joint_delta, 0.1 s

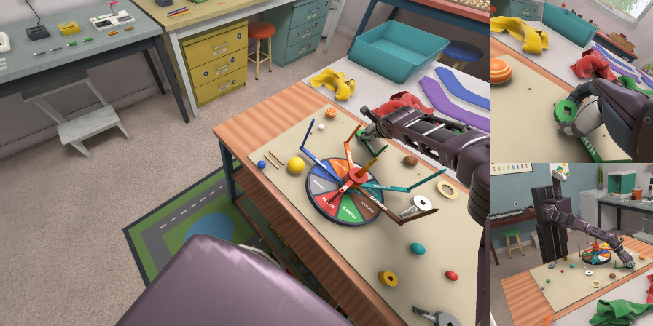R joints 90 9 -127 51 77 -33 82, 697 -41 23, 7 24 -97, 97 -24 1, 36, tips 13 15 104, 20 65 105, 5 64 105, -9 34 53, -18 33 48. Torso joints 564. Base. Camera 107 40 515, 43 32 -85, 59 -80 0

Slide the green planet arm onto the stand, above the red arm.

R499501501500503500497485t505544479i497474492m499474489r500500498l500500498 B500500500
